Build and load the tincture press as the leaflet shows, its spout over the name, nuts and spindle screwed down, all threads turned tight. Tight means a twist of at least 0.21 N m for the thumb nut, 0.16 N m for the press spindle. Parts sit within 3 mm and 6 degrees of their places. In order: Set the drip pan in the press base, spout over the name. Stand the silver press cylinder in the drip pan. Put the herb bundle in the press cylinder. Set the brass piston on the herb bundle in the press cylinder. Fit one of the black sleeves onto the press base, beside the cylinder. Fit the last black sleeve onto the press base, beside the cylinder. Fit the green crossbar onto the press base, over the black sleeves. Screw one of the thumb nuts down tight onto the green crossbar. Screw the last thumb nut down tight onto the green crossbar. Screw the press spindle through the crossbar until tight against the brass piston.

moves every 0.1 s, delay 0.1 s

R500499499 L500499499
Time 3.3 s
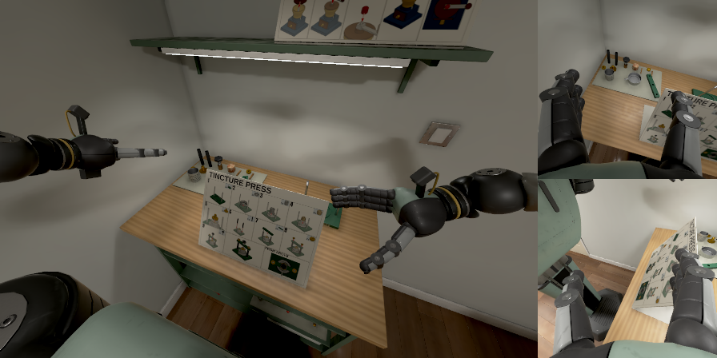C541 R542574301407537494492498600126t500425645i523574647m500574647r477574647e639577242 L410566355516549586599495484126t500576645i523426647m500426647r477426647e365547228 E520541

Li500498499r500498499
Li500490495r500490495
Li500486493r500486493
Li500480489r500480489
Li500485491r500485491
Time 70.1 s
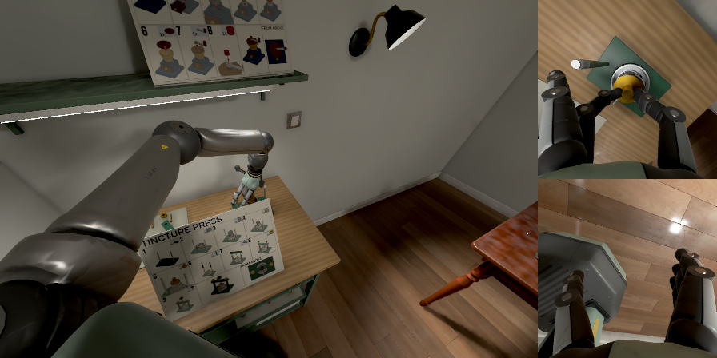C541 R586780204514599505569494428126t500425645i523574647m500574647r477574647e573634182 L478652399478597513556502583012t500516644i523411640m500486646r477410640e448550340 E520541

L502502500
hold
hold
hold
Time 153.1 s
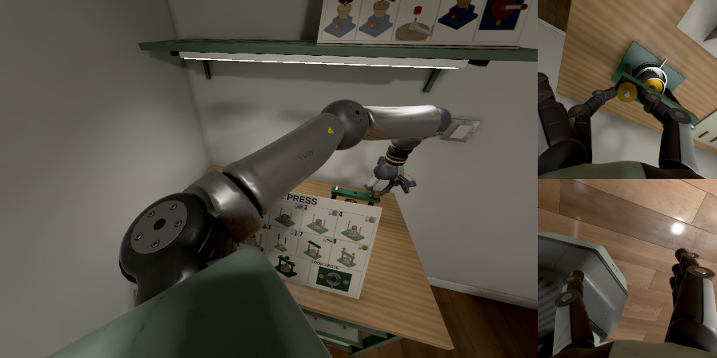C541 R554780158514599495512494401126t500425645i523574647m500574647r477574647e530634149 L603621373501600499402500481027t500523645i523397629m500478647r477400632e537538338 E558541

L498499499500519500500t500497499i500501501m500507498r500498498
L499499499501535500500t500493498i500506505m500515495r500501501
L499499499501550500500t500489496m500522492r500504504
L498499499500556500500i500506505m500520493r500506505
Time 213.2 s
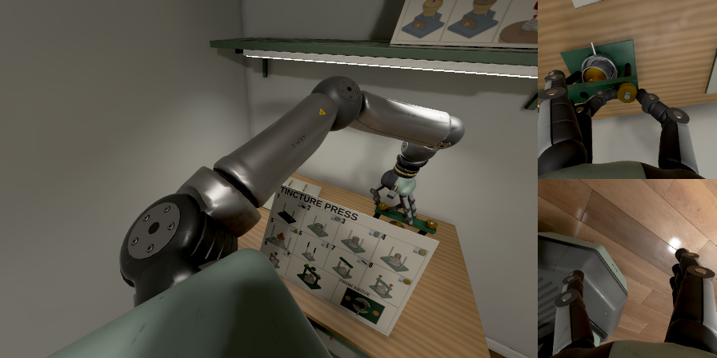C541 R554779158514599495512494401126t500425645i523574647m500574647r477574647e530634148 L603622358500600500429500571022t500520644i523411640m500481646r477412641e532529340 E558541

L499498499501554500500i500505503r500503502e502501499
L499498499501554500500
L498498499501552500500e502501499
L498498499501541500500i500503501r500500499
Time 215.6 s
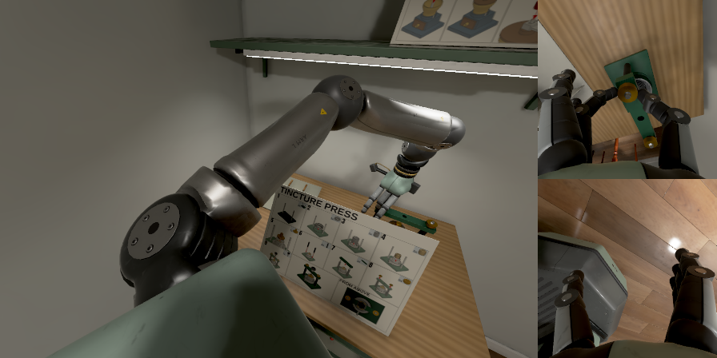C541 R554779158514599495512494401126t500425645i523574647m500574647r477574647e530634148 L603622358500600500584500554026t500523645i523422645m500479647r477421645e532528340 E558541

Lt500501499m500498499
L499498499t500506500i500493496m500494500r500493497
L498496499t500511500i500486492m500490500r500486492
L498492500t500512500i500486492m500488500r500486492
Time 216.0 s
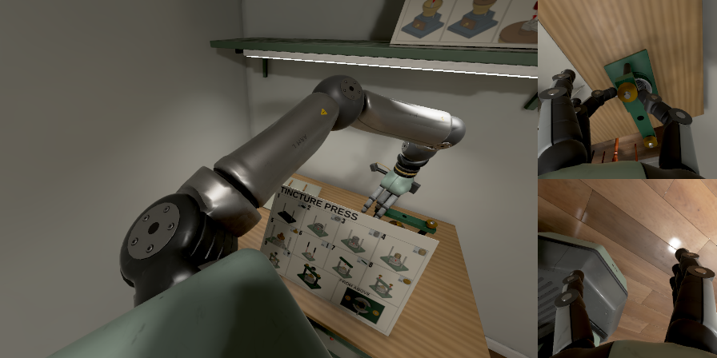C541 R554779158514599495512494401126t500425645i523574647m500574647r477574647e530634148 L603621358500600500584500554031t500525644i523421645m500476646r477419644e532528340 E558541

L497489501500499500500t500510500i500487491m500491500r500489492
L494491503500498500500i500488491r500491493
L489495505500496500500r500496497
L482499511500493500500i500494495r500495496
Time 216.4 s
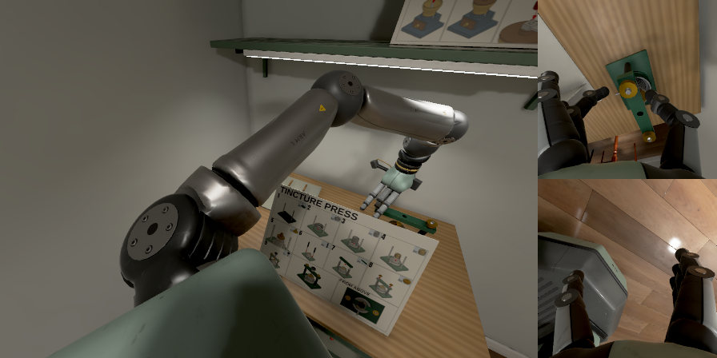C541 R554780159514599495512494401126t500425645i523574647m500574647r477574647e530634149 L602618359500600500583500555053t500536645i523404634m500465646r477406636e531526340 E558541

L475502517499489499500
L468506523498485498500r500496497
L462509529498482498500r500496496
L457509533498479498500r500496496
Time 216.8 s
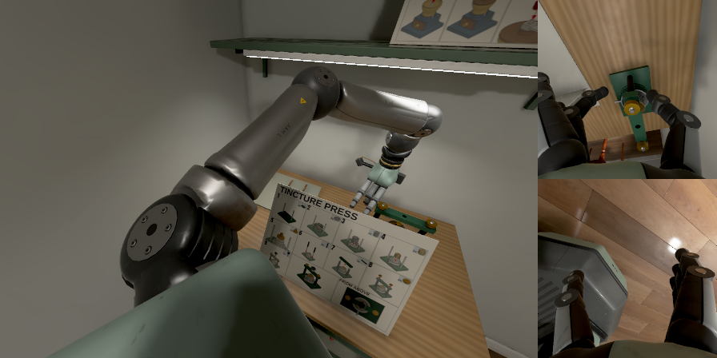C541 R554780159514599495512494401126t500425645i523574647m500574647r477574647e530634149 L592619366502600499573499568055t500537645i523398629m500465646r477401633e520526349 E558541

L455506535497477497500
L453503538497475496500
L453502538498475496500e451507519
L454501538498475496500e452506514
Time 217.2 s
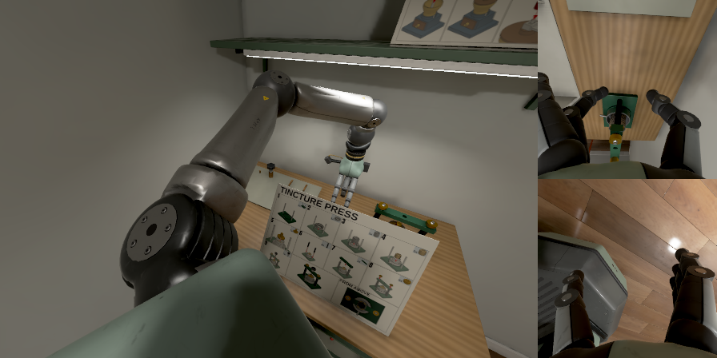C541 R554779158514599495512494401126t500425645i523574647m500574647r477574647e530634148 L573622381507600497546500589055t500537645i523398629m500465646r477398629e500530360 E558541

L454501537499475495500e453508511
L453502538499475495500
L453501537499475495500
L454501537500475496500
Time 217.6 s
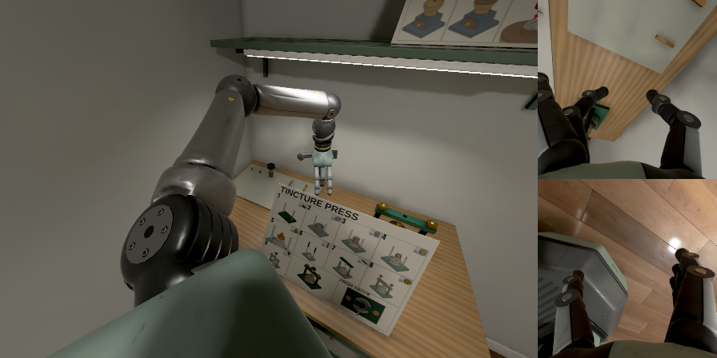C541 R554779158514599495512494401126t500425645i523574647m500574647r477574647e530634148 L553623398515599499509500600055t500537645i523398629m500465646r477397629e478534365 E558541

L454501537501475496500e460517501
L455501537502476496500e462518499
L454502537502475496500e467514497
L455502537501476497500
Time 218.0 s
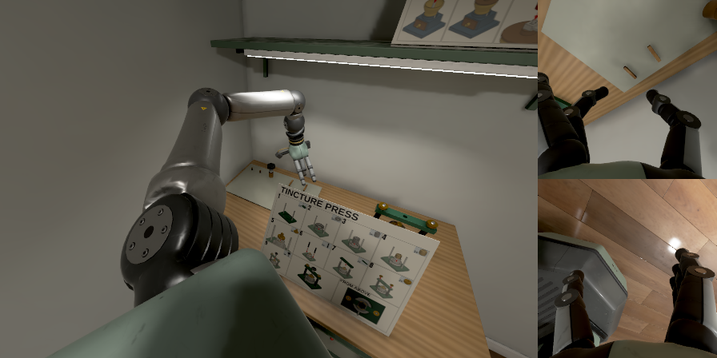C541 R554779158514599495512493401126t500425645i523574647m500574647r477574647e531634148 L535624412521598505476500597055t500537645i523398629m500465646r477397629e460541366 E558541

L456503536501479498500
L459505533501483500500
L463505530500486501500
L470505525499490502500
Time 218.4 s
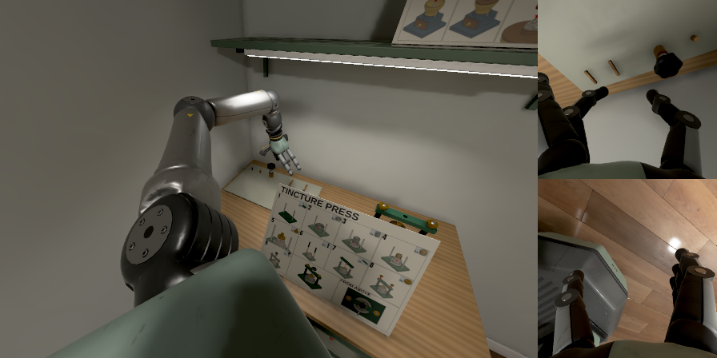C541 R554779158514599495512493401126t500425645i523574647m500574647r477574647e531634148 L516626429522597514445501583055t500537645i523398629m500465646r477397629e452545364 E558541

L477505519499493503500
L485503512499496503500
L491501507499498502500
L495500503
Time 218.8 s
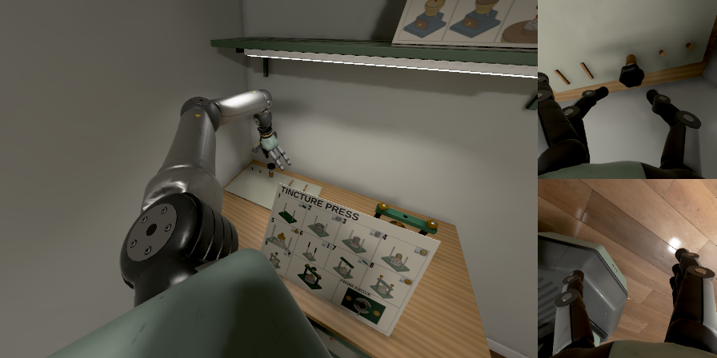C541 R554779158514599495512493401126t500425645i523574647m500574647r477574647e531634148 L503629440516598514433500574055t500537645i523398629m500465646r477397629e457545365 E558541

hold
hold
hold
hold
L500498498
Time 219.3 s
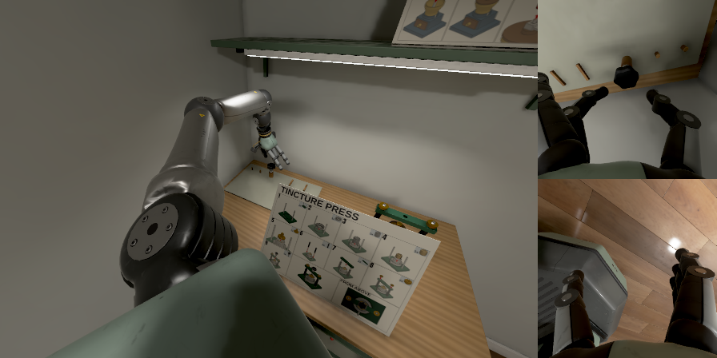C541 R554779158514599495512493401126t500425645i523574647m500574647r477574647e531634148 L502629441515598514433500574055t500537645i523398629m500465646r477397629e458545366 E558541

L501498497
hold
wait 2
L499502498
L500505498
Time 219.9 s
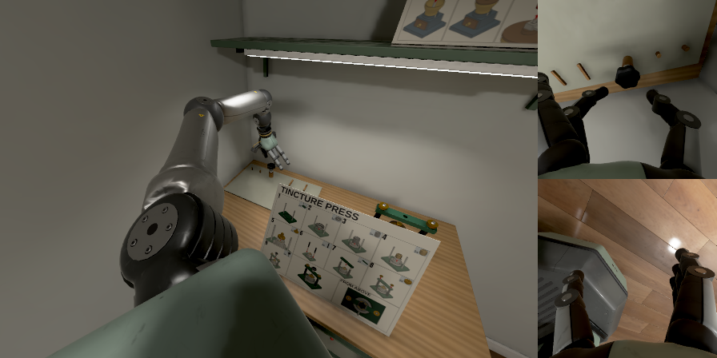C541 R554779158514599495512493401126t500425645i523574647m500574647r477574647e531634148 L502629441515598514433500574055t500537645i523398629m500465646r477397629e458545366 E558541

L500510498
L500514498
L500516498500499500500
L501516499
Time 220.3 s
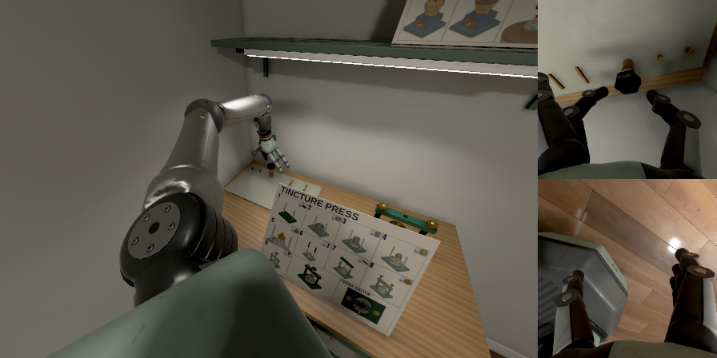C541 R554779158514599495512494401126t500425645i523574647m500574647r477574647e531634148 L502634440515598514433500574055t500537645i523398629m500465646r477397629e458547366 E558541

L502512500
L501506500
L500502499
hold
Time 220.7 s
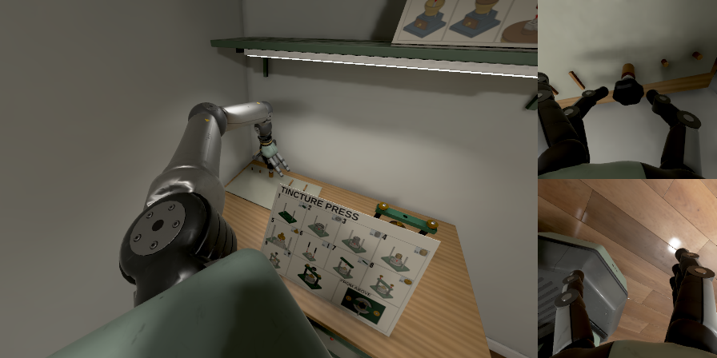C541 R554779158514599495512493401126t500425645i523574647m500574647r477574647e531634148 L502640441515598514432500573055t500537645i523398629m500465646r477397629e459549366 E558541

hold
Lt500498500m500501500
L500499499t500495500m500504500
hold
L500499499t500495500m500505500
Lt500495500m500504500
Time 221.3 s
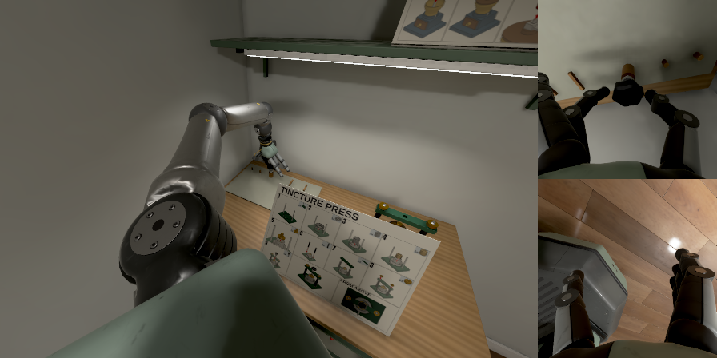C541 R554779158514599495512493401126t500425645i523574647m500574647r477574647e531634148 L503640441515598514432500573049t500534645i523398629m500467646r477397629e460549366 E558541

Lt500495500m500504500
Lt500495500m500504500
Lt500498500m500504500r500500501
Lt500492498i500504504m500514496r500504503
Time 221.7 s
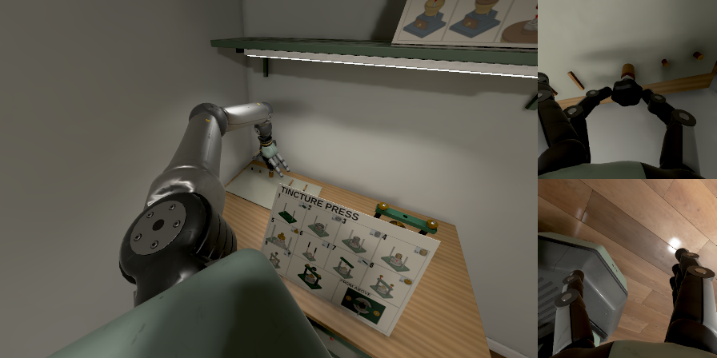C541 R554779158514599495512494401126t500425645i523574647m500574647r477574647e531634148 L503640441515598514432500573042t500530645i523398629m500470647r477397629e460549366 E558541

Lt500486496i500506505m500523493r500506505
L499497499t500485495i500506505m500524492r500509507
L500494498t500483495i500506505m500525492r500506504
L500489498i500506505r500503502
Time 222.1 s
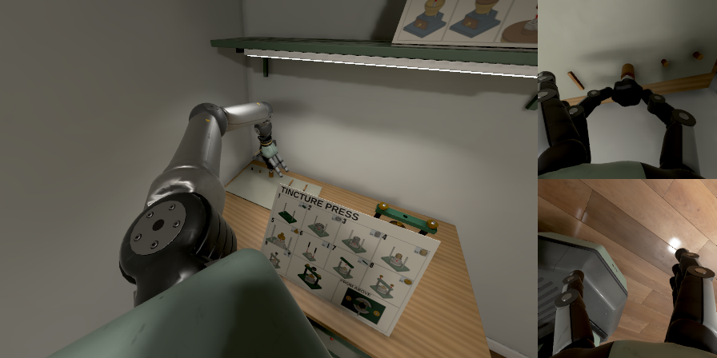C541 R554779158514599495512493401126t500425645i523574647m500574647r477574647e531634148 L502640441515598514432500573040t500530645i523403634m500472646r477406637e460549366 E558541

L500485498i500507505
L500481498r500499499
L501478497501500499500
L505476494502499499500i500504503
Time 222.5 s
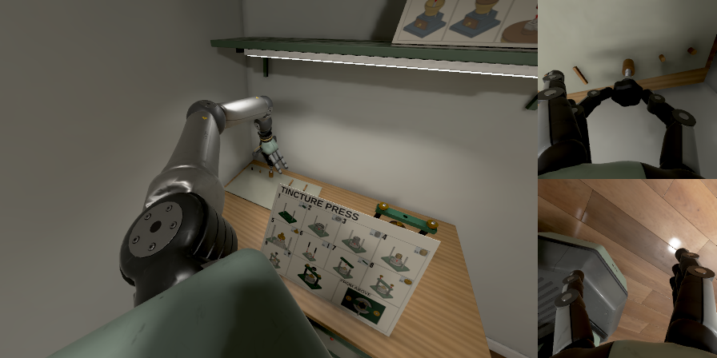C541 R554779158514599495512493401126t500425645i523574647m500574647r477574647e531634148 L503633441515598514432500574039t500529644i523410639m500472646r477414642e459547366 E558541

L509475489502498498500i500505503
L517475483503498497500i500503502r500496497
L523478478504497495500i500500499
L530480472506495494500i500501500
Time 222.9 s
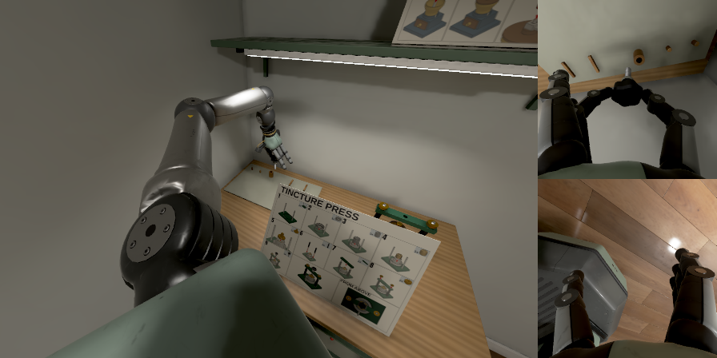C541 R554779158514599495512493401126t500425645i523574647m500574647r477574647e531634148 L507625437518597518431499572039t500529644i523415642m500472646r477416643e452546364 E558541

L535482467507494493500
L539483464507494493500i500505502
L542484462507495493500
L543485461506496494500i500505502
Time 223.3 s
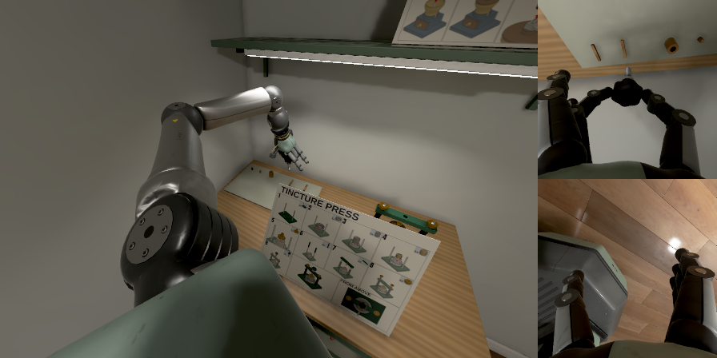C541 R554779158514599495512493401126t500425645i523574647m500574647r477574647e531634148 L525616422526591531424499565039t500529644i523418643m500472646r477416643e445548362 E558541

L544486462505496495500i500504502e515490504
L544486463504496496500e525485506
L544485463503497497500e531482506
L544486463e537480505
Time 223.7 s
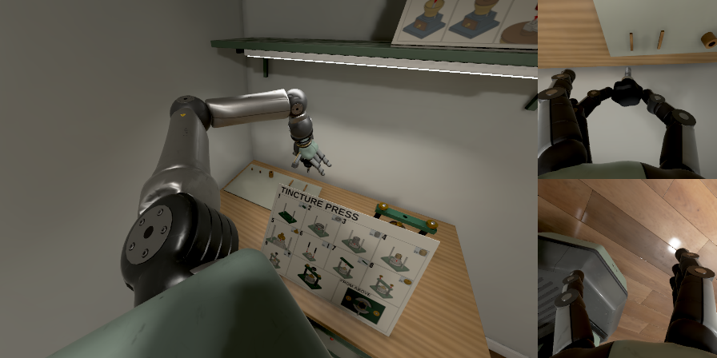C541 R554779158514599495512493401126t500425645i523574647m500574647r477574647e531634148 L542611408529587539420500561039t500529644i523422645m500472646r477416643e450544364 E558541

L544486464
L544487464499499500500
L544487464
L544487464499499500500e552474492
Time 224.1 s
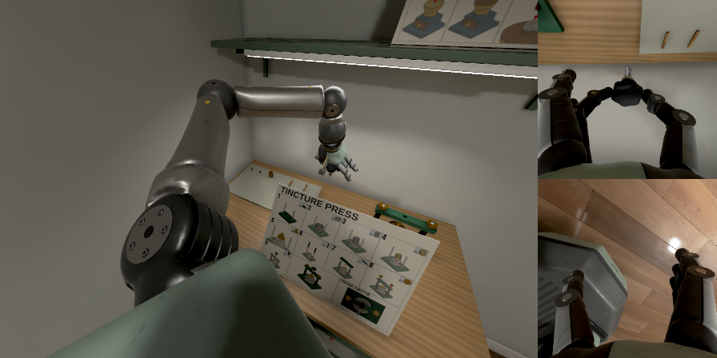C541 R554779158514599495512494401126t500425645i523574647m500574647r477574647e531634148 L562606393530587540419500559039t500529644i523422645m500472646r477416643e469536366 E558541

L545486464e553471487
L544485464500499500500e552477484
L544487463e551477479
L543487464499499501500e551479475
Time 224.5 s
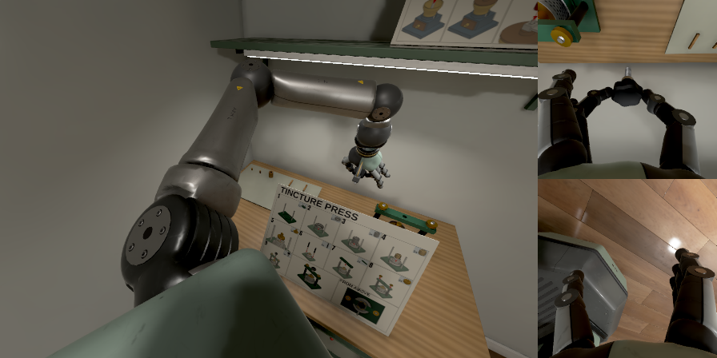C541 R554780158514599495512494401126t500425645i523574647m500574647r477574647e531634149 L584600376528587540418500557039t500529644i523423645m500472646r477416643e491525361 E558541

L543488464498499501500e551484472
L542494464496498502500e551486467
L540499466494497504500e551491464
L535503469492496505500e548496463
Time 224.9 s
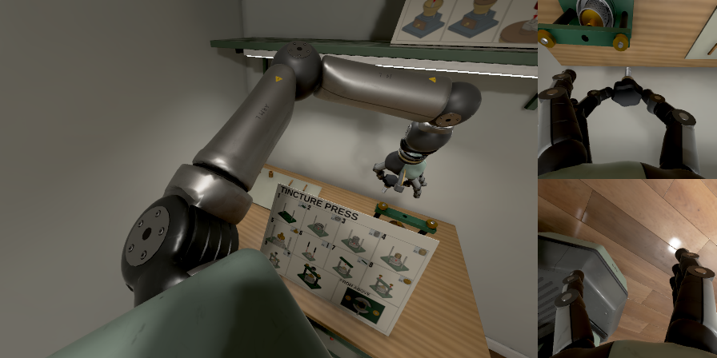C541 R554779159514599495512494401126t500425645i523574647m500574647r477574647e530634148 L601596363525589538417500555039t500529644i523423645m500472646r477416643e513517349 E558541

L529508473490495506500e542503466
L522510479490495505500e536510472
L515511484491495505500
L509508489492496503500
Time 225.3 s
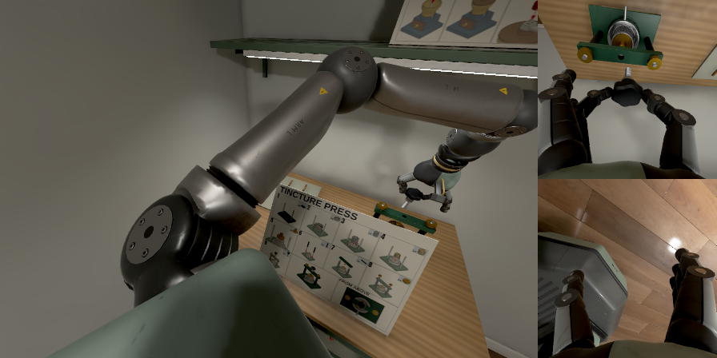C541 R553780159514599495512494401126t500425645i523574647m500574647r477574647e530634149 L616601350513596525412499548039t500529644i523423645m500472646r477416643e532518335 E558541

L504505493495498502500
L500502497498499501500
hold
hold
